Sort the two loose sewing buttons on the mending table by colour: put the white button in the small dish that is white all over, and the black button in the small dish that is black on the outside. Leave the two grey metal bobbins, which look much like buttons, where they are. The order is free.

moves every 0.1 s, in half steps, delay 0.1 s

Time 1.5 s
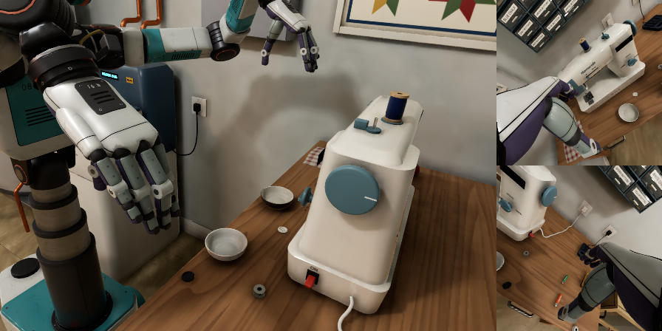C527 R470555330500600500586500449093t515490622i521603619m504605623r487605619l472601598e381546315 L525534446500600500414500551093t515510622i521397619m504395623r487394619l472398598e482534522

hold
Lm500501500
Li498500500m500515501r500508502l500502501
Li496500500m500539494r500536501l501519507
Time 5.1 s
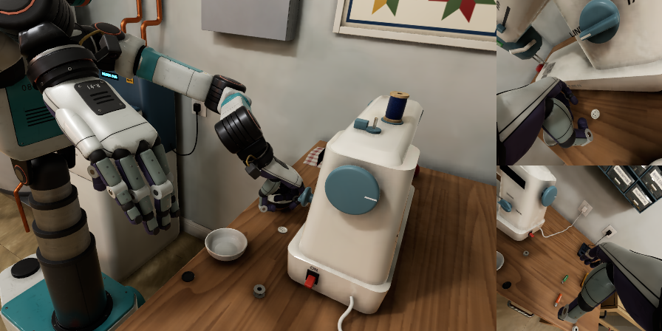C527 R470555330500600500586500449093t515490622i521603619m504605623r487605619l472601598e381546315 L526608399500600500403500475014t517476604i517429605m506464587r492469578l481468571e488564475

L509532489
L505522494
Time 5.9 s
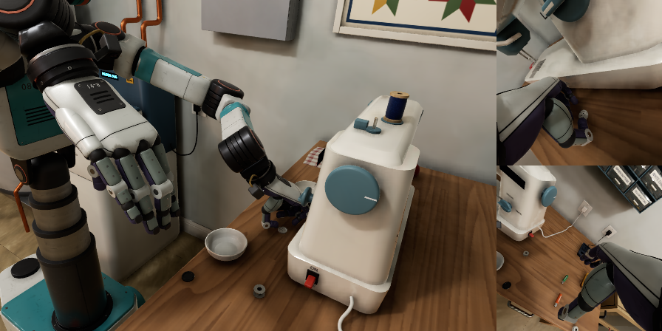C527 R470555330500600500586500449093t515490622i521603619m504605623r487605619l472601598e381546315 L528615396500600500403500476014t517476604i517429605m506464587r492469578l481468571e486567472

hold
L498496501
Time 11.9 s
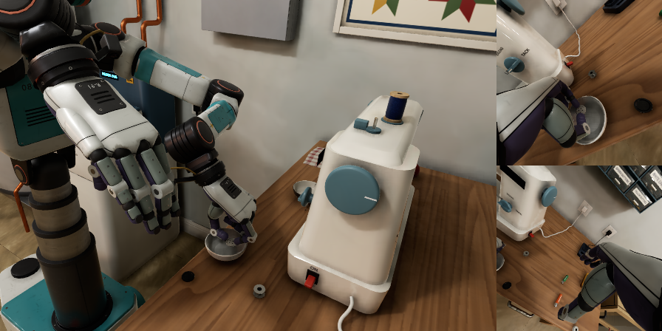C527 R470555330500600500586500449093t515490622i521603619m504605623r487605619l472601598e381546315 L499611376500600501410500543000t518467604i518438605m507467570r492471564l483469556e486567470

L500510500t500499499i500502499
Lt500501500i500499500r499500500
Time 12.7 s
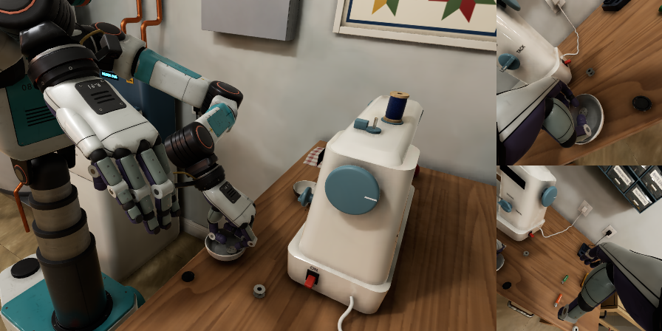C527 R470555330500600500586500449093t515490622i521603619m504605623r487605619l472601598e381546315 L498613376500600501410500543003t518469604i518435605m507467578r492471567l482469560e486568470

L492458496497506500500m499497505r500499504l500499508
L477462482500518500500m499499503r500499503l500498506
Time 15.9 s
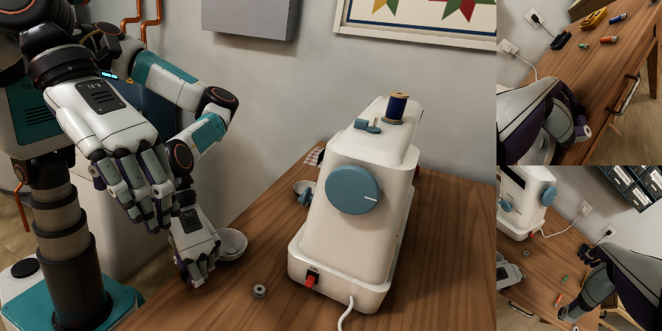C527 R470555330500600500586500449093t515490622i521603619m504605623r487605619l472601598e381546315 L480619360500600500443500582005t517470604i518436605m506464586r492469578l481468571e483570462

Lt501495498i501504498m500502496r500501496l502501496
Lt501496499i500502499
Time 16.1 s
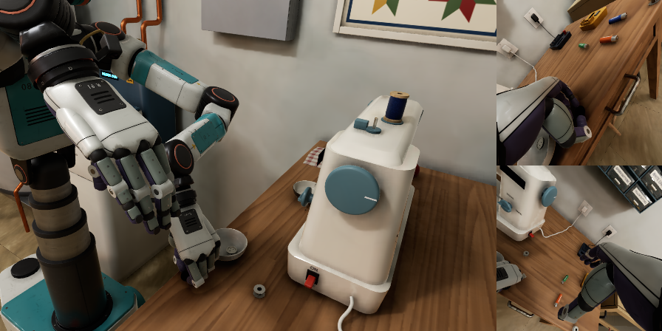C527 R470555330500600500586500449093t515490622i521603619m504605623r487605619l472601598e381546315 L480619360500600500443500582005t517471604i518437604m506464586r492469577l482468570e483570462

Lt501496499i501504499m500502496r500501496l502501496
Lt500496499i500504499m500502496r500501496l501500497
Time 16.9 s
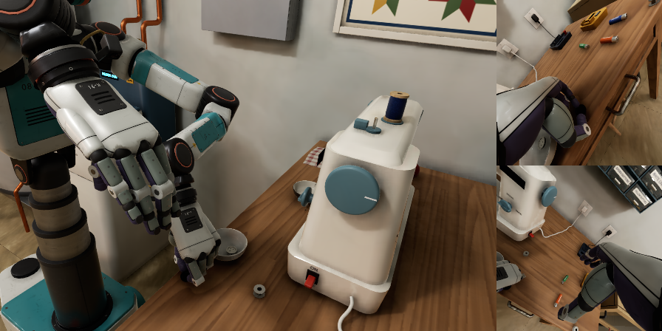C527 R470555330500600500586500449093t515490622i521603619m504605623r487605619l472601598e381546315 L480618360500600500443500582001t518468604i518438604m507468576r492471568l483469560e483570462

L502450506
R500500500 L521450527m500500497r499500497
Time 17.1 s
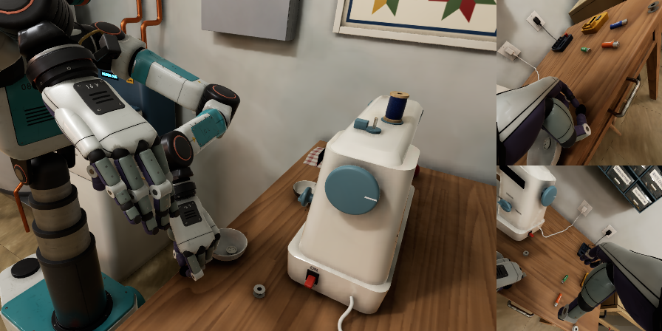C527 R469554330500600500586500449093t515490622i521603619m504605623r487605619l472601598e381546315 L479613360500600500443500582000t518468604i518438605m507468573r492472566l483470558e484568461

R501500502 L541456552e522470555
L554472570e520474574
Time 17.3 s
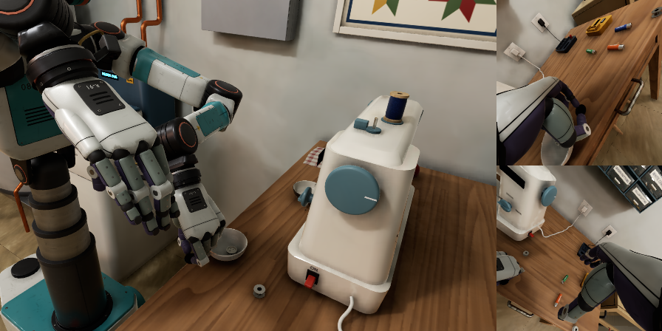C527 R470555330500600500586500449093t515490622i521603619m504605623r487605619l472601598e381546315 L483608364501600500443500582000t518468604i518437605m507468572r492472565l483470557e485566464

L559490576e513484584
L561500579e507490586
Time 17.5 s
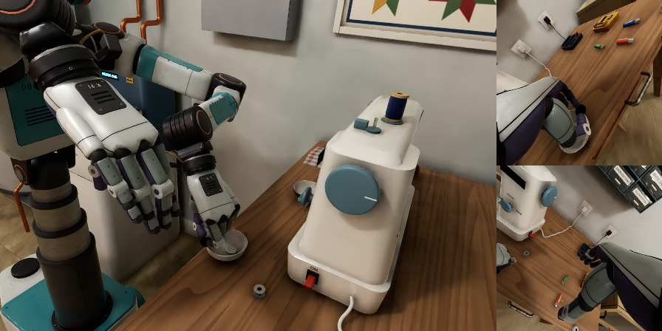C527 R470555330500600500586500449093t515490622i521603619m504605623r487605619l472601598e381546315 L487606370501600500443501582000t518468604i518437605m507468571r492472565l483470557e488563472

L561500579e503488584
L563500578500502500500
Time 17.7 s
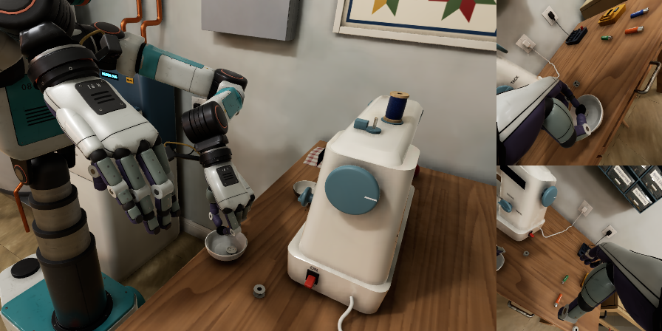C527 R470555330500600500586500449093t515490622i521603619m504605623r487605619l472601598e381546315 L496606381501600500443500582000t518468604i518437605m507468571r492472565l483470557e489561482

L563498578
L561500579
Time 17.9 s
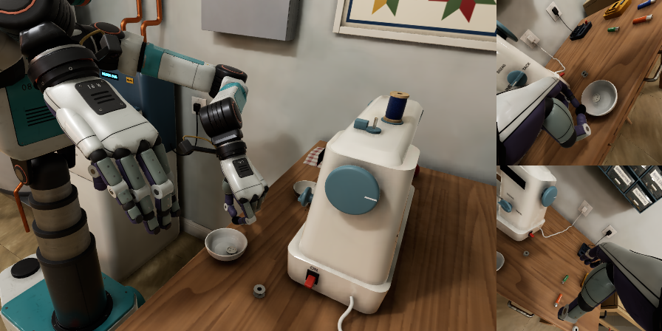C527 R470555330500600500586500449093t515490622i521603619m504605623r487605619l472601598e381546315 L503606389501600500444501583000t518468604i518437605m507468571r492472565l483470557e489560491

L561500579
L560500578
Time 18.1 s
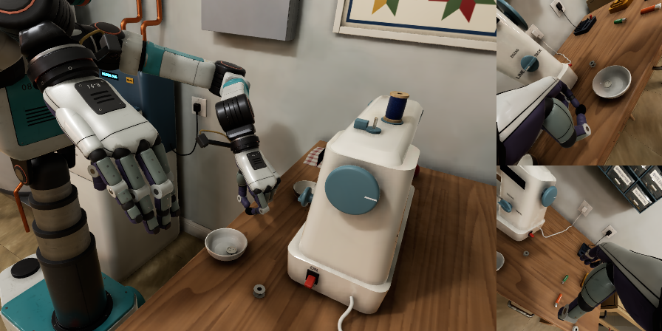C527 R470555330500600500586500449093t515490622i521603619m504605623r487605619l472601598e381546315 L510606398501600500444501583000t518468604i518437605m507468571r492472565l483470557e487559499

L556498573e488480555
L551500565501500502500
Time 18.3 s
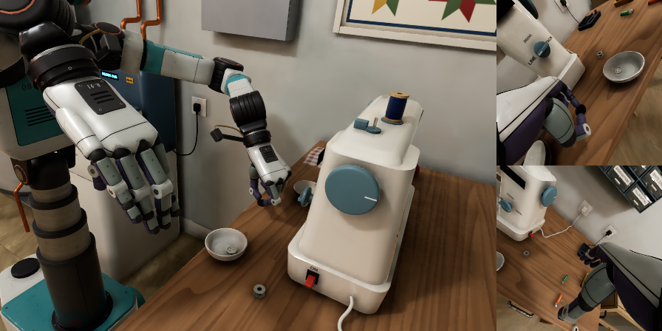C527 R470555330500600500586500449093t515490622i521603619m504605623r487605619l472601598e381546315 L517606407500600500444501583000t518468604i518437605m507468571r492472565l483470557e486557507

L544502555
L534506545
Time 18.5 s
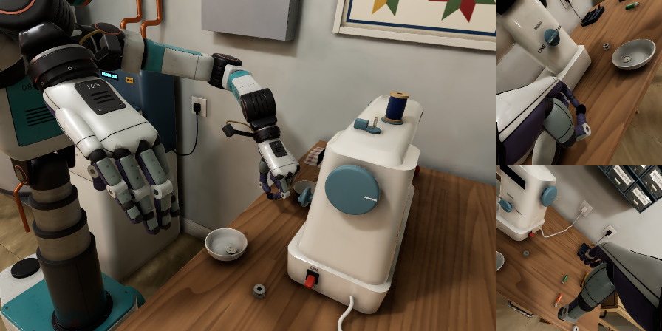C527 R470555330500600500586500449093t515490622i521603619m504605623r487605619l472601598e381547315 L522606414500600500444500583000t518468604i518437605m507468571r492472565l483470557e485555512

L524510534
L515512521
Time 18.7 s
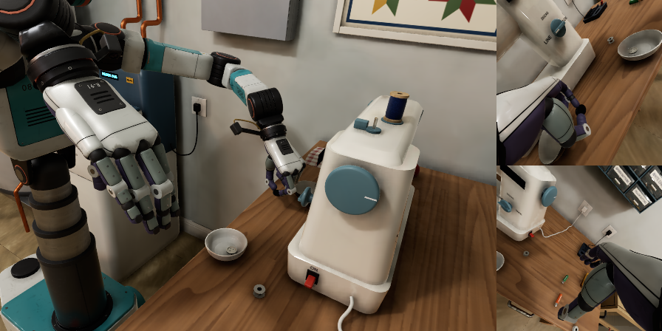C527 R470555330500600500586500449093t515490622i521603619m504605623r487605619l472601598e381546315 L526607418500600500444500583000t518468604i518437605m507468571r492472565l483470557e483555515

L509510509
L502506503
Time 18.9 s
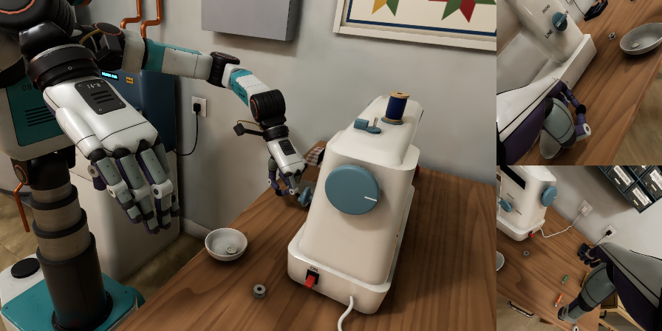C527 R470555330500600500586500449093t515490622i521603619m504605623r487605619l472601598e381546315 L527609420500600500444500583000t518468604i518437605m507468571r492472565l483470557e483555516

hold
hold
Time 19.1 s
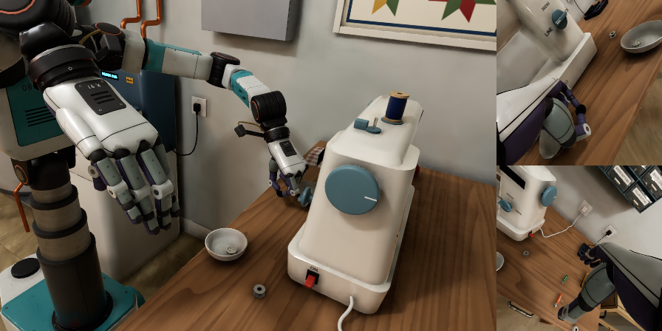C527 R470555330500600500586500449093t515490622i521603619m504605623r487605619l472601598e381546315 L528609420500600500444500583000t518468604i518437605m507468571r492472565l483470557e483555516

hold
L508494504499490498500
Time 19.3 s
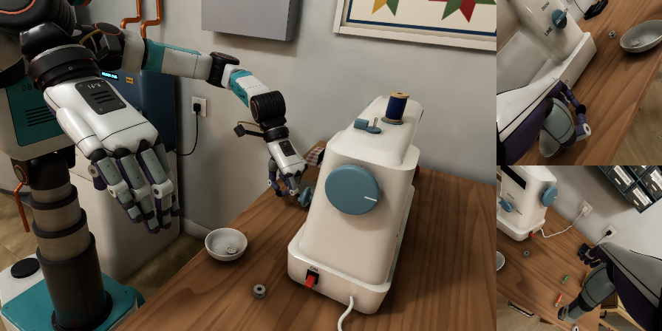C527 R469554330500600500586500449093t515490622i521603619m504605623r487605619l472601598e381546315 L527609421500600500444500583000t518468604i518437605m507468571r492472565l483470557e482555517

L519492509500478500500
L521492509500470500500
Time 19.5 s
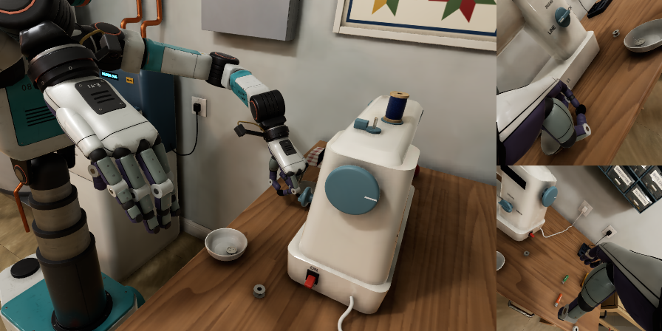C527 R470555330500600500586500449093t515490622i521603619m504605623r487605619l472601598e381546315 L529609421500600500439500579000t518468604i518437605m507468571r492472565l483470557e482555517

L521494509500466500500
L520498511500466500500
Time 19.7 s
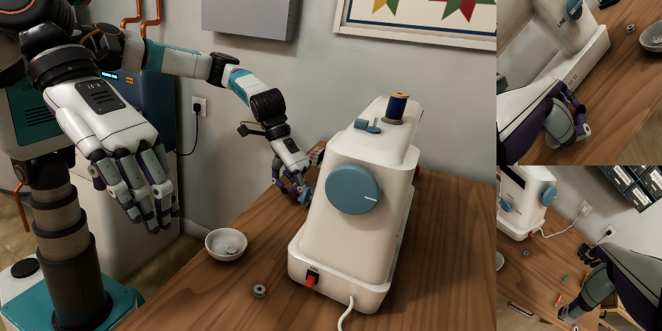C527 R470555330500600500586500449093t515490622i521603619m504605623r487605619l472601598e381546315 L531608422500600500432500574000t518468604i518437605m507468571r492472565l483470557e482555516

L519498516500464500500
L518498514502464499500e503498493
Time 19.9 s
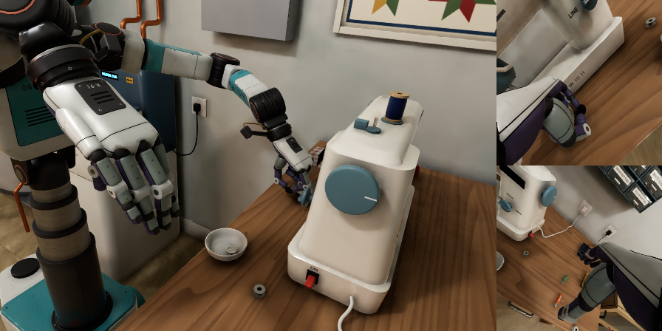C527 R470555330500600500586500449093t515490622i521603619m504605623r487605619l472601598e381546315 L533608423500600500423500564000t518468604i518437605m507468571r492472565l483470557e483556516

L518498512502464499500t499495497i502508495m500499499r500499498e505498489
L520498511499464498500e505502487
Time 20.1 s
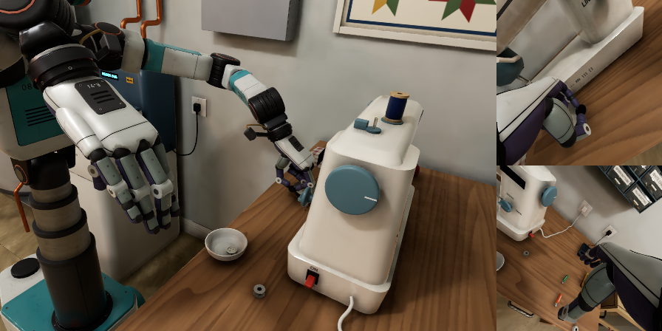C527 R470554330500600500586500449093t515490622i521603619m504605623r487605619l472601598e381546315 L536608425500600500413500550000t518468604i518437605m507468571r492472565l483470557e483556515

L521500512500464500500
L521498512500466500500
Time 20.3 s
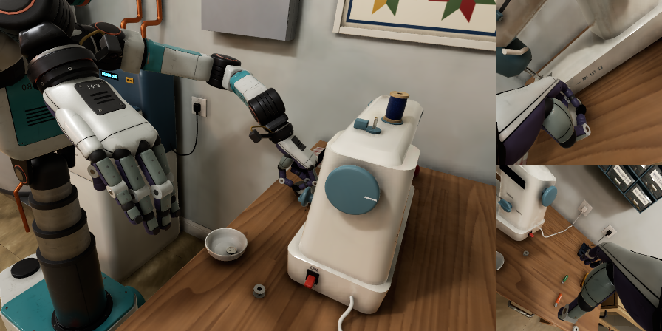C527 R470555330500600500586500449093t515490622i521603619m504605623r487605619l472601598e381546315 L538608426500600499407500537001t517468604i519438604m507467570r492471564l483470557e484556514

L520498511500466500500
L519500513502464499500
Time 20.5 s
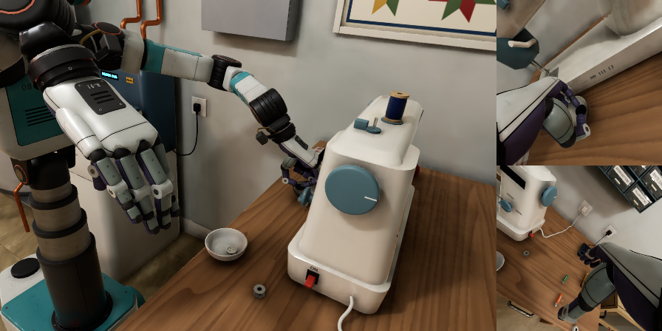C527 R470555330500600500586500449093t515490622i521603619m504605623r487605619l472601598e381546315 L540608428500600499403500524001t517468605i519438604m507467570r492471564l483470557e484556512

L519500513502464499500
L518500512500464500500
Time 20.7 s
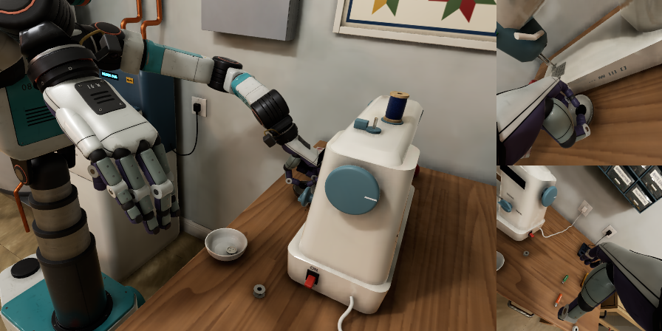C527 R470555330500600500586500449093t515490622i521603619m504605623r487605619l472601598e381546315 L543608429500600500401500510001t517468605i519438604m507467570r492471564l483470557e485557509

L518500512500464500500
L521502512502466499500
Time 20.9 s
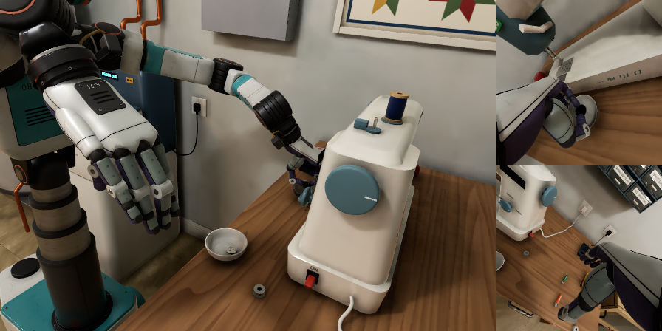C527 R470555330500600500586500449093t515490622i521603619m504605623r487605619l472601598e381546315 L545608430500600500400500496001t517468605i519438604m507467570r492471564l483470557e486558507

L520502511500468500500
L516504508500478500500e504498482
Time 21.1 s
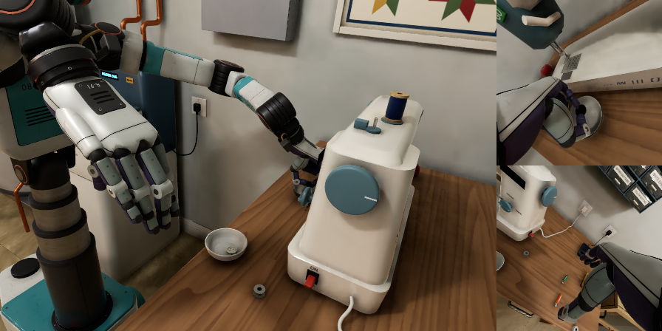C527 R470555330500600500586500449093t515490622i521603619m504605623r487605619l472601598e381546315 L547608432500600500401500483001t517468605i519438604m507467570r492471564l483470557e486559504

L510506507502490499500e503496493
hold
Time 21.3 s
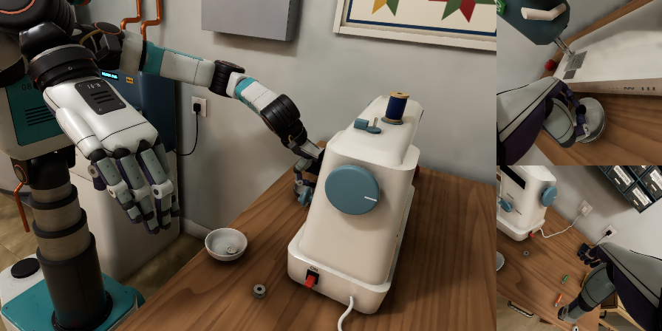C527 R470555330500600500586500449093t515490622i521603619m504605623r487605619l472601598e381546315 L549609433500600500403500476001t517468605i519438604m507467570r492471564l483470557e487559502

L501500502
L500498500500500500500
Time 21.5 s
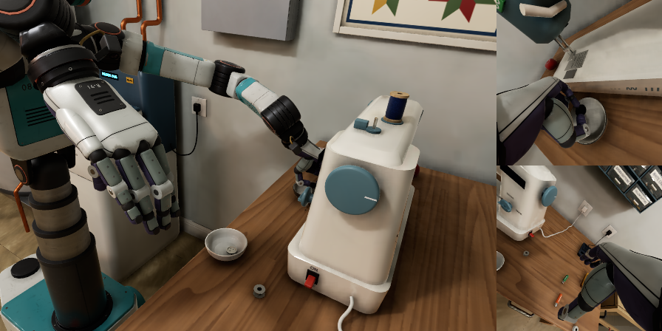C527 R470555330500600500586500449093t515490622i521603619m504605623r487605619l472601598e381546315 L549609433500600500403500475001t517468605i519438604m507467570r492471564l483470557e487558501

hold
hold
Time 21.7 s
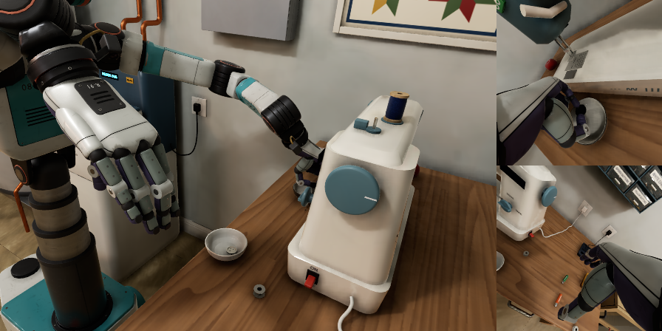C527 R470555330500600500586500449093t515490622i521603619m504605623r487605619l472601598e381546315 L549609433500600500403500475001t517468605i519438604m507467570r492471564l483470557e487558501

hold
L500500500
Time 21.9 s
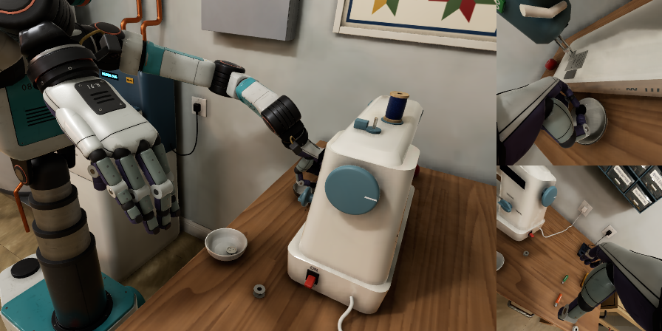C527 R470555330500600500586500449093t515490622i521603619m504605623r487605619l472601598e381546315 L549609433500600500403500475001t517468605i519438604m507467570r492471564l483470557e487558501

hold
hold
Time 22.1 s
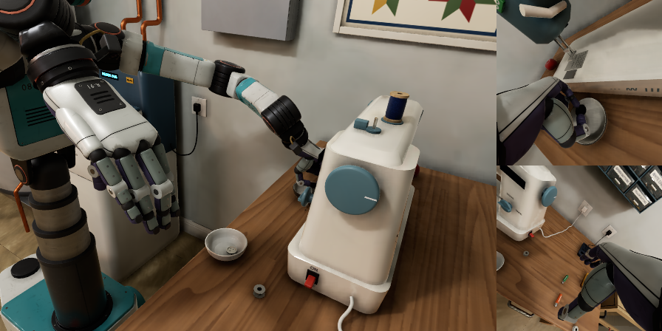C527 R470555330500600500586500449093t515490622i521603619m504605623r487605619l472601598e381546315 L549609433500600500403500475001t517468605i519438604m507467570r492471564l483470557e487558501

hold
L500506500
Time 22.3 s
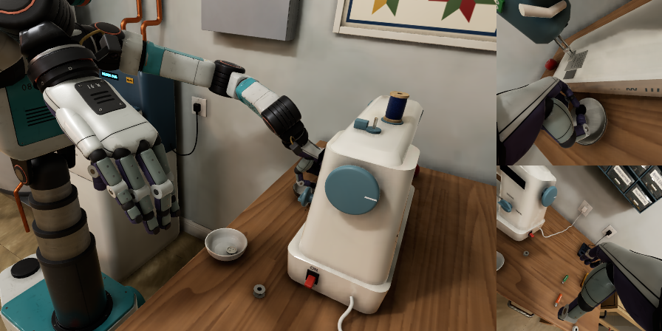C527 R470555330500600500586500449093t515490622i521603619m504605623r487605619l472601598e381546315 L549609433500600500403500475001t517468605i519438604m507467570r492471564l483470557e487558501

L502512499
L502512499
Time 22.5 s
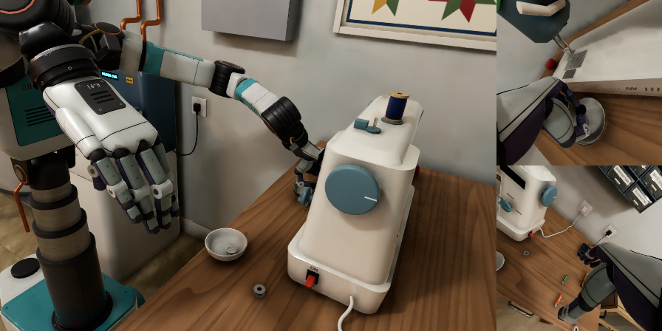C527 R470555330500600500586500449093t515490622i521603619m504605623r487605619l472601598e381546315 L550610433500600500403500475001t517468605i519438604m507467570r492471564l483470557e487559501

L502510499t500496498i500506498l500499500
L500506500t500499499i500502499r500500499l500499500
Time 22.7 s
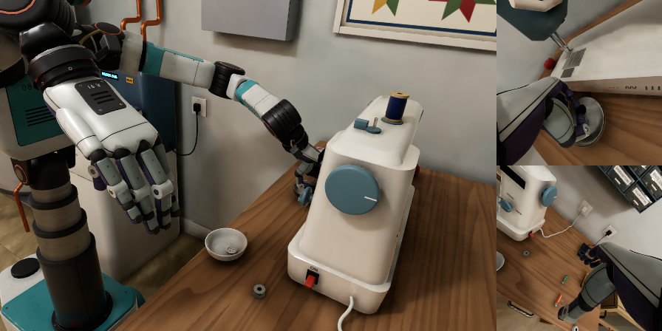C527 R470555330500600500586500449093t515490622i521603619m504605623r487605619l472601598e381546315 L550611433500600500403500475001t517468605i519438604m507467570r492471564l483470557e487559501

L500504500t500501500i500499500r500500501l500501500
Lr500500501l500501500
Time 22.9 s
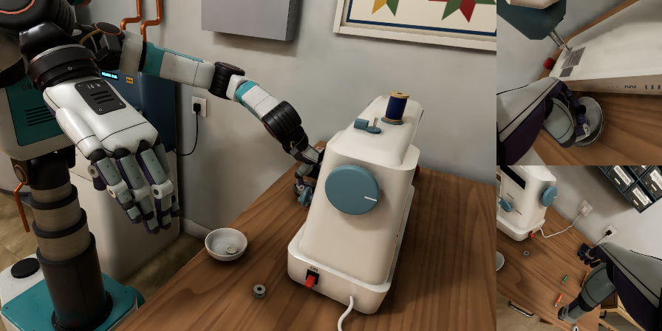C527 R470555330500600500586500449093t515490622i521603619m504605623r487605619l472601598e381546315 L550612433500600500403500475001t517468605i518437605m507467570r492471564l482469557e487560500

L498500501t500502500i500499500
Lt500502500i500497501m500499507r500500503l500500502
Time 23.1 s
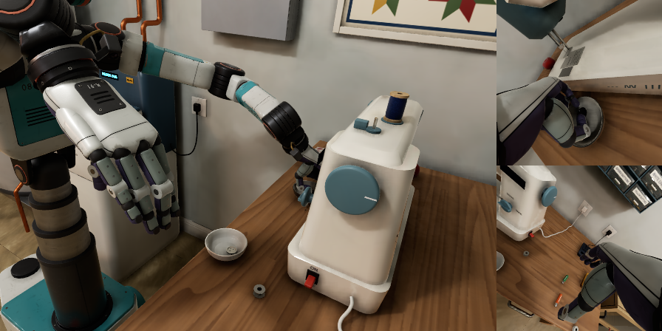C527 R470555330500600500586500449093t515490622i521603619m504605623r487605619l472601598e381546315 L550613433500600500403500475002t517469605i519437604m507467570r492471565l482470557e487560500

Li499498501m500499511r499499507l500499508
L500496500m500498511r499499509l500499507
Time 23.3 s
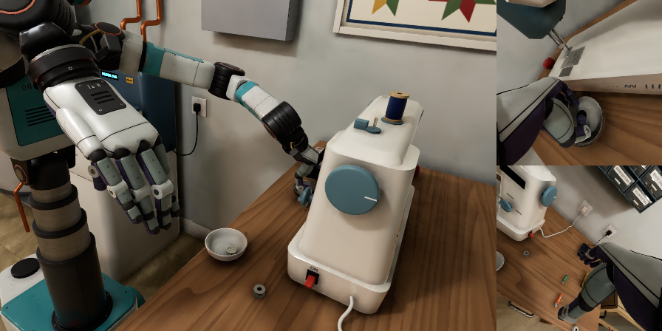C527 R470555330500600500586500449093t515490622i521603619m504605623r487605619l472601598e381546315 L550613433500600500403500475004t517470605i519435605m507467574r492471566l482470558e487560500

L498480501m500497508r499498508l500499507
L498460501m500499503r500498506l500499503
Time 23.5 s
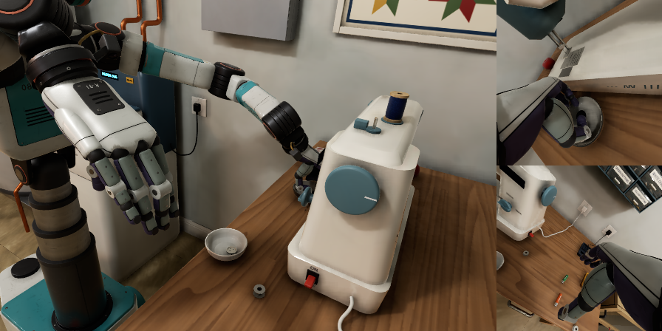C527 R469555330500600500586500449093t515490622i521603619m504605623r487605619l472601598e381546315 L550612433500600500403500475005t517471605i518435605m507466581r492470573l482469563e487560500

L493438505m499499503r500499504l500499506
L484420509i500499500m499499503l500499505
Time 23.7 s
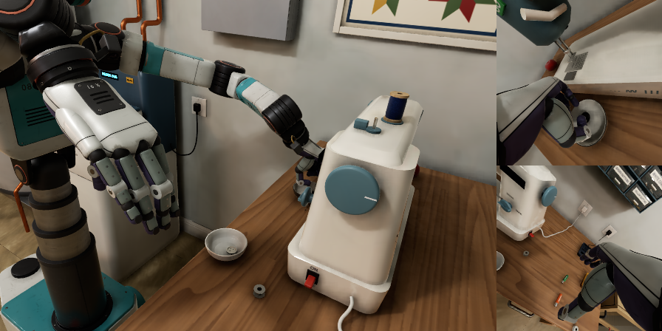C527 R470555330500600500586500449093t515490622i521603619m504605623r487605619l472601598e381546315 L550607433500600500403500475006t517471605i518435605m507465583r492469576l482469566e487558501

L467422516t500504500i499495500e500466527
L453432521t500507501i499492500m500499502
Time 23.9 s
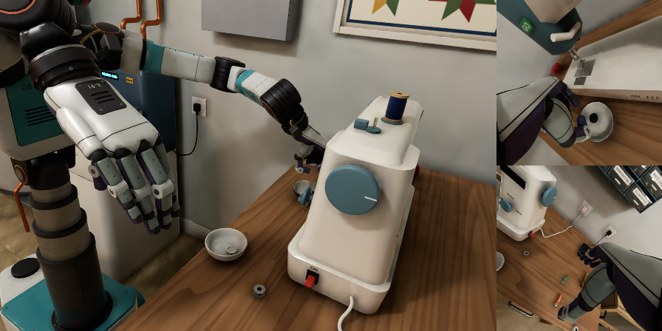C527 R470555330500600500586500449093t515490622i521603619m504605623r487605619l472601598e381546315 L547598434500600500403500475007t517471605i518434605m506464585r492469578l482468569e487556503

L450446523t500507501
L453458521t500504500
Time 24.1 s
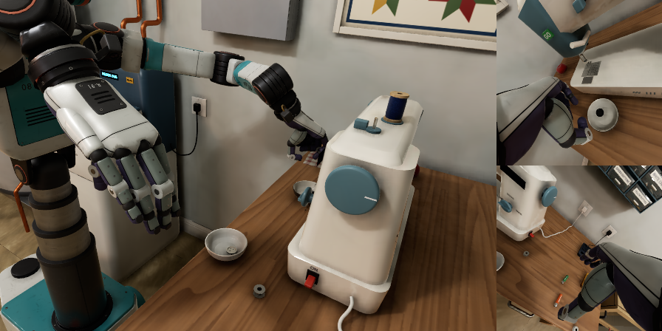C527 R470555330500600500586500449093t515490622i521603619m504605623r487605619l472601598e381546315 L542591437501600500403501475014t517476605i517429606m506464586r492469578l482468570e487552507

L463466517
L472474512
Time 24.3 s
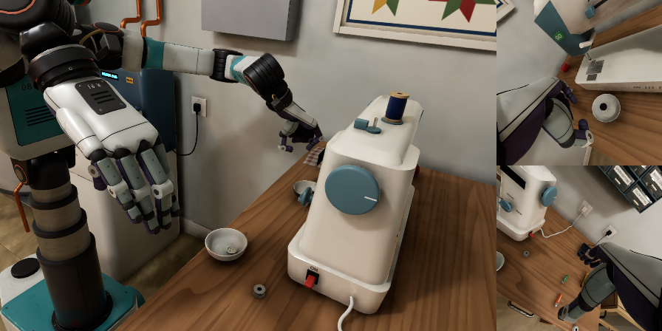C527 R470555330500600500586500449093t515490622i521603619m504605623r487605619l472601598e381546315 L537587439501600500403501475018t517478605i517427606m506464586r492469578l482468570e486550510

L483484507
hold
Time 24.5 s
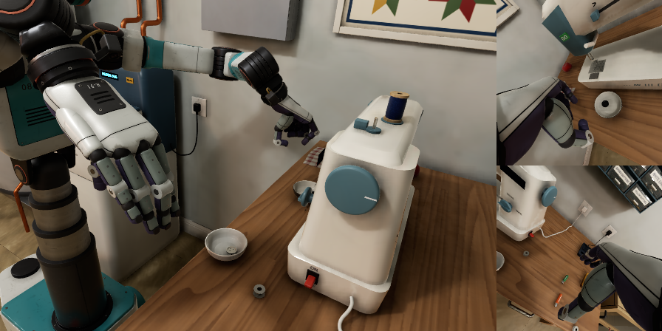C527 R470555330500600500586500449093t515490622i521603619m504605623r487605619l472601598e381546315 L534584440501600500403501475018t517478605i517426605m506464586r492469578l482468570e485549512

hold
hold
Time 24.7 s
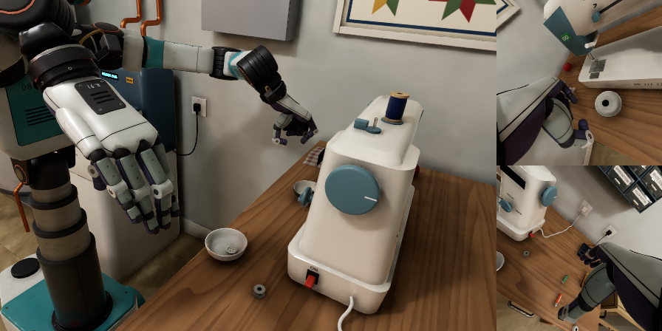C527 R470555330500600500586500449093t515490622i521603619m504605623r487605619l472601598e381546315 L534584440500600500403500475018t517478605i517426605m506464586r492469578l482468570e485549512

hold
hold
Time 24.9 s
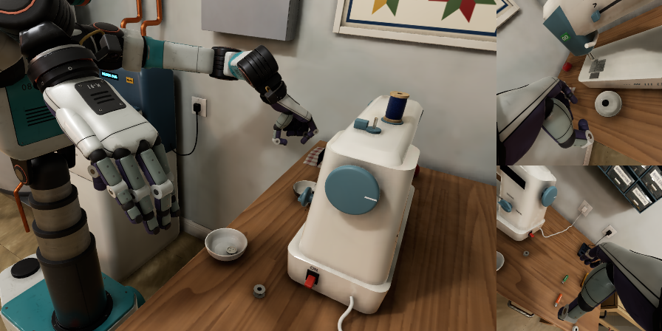C527 R470555330500600500586500449093t515490622i521603619m504605623r487605619l472601598e381546315 L534584440500600500403500475018t517478605i517426605m506464586r492469578l482468570e485549512

hold
hold
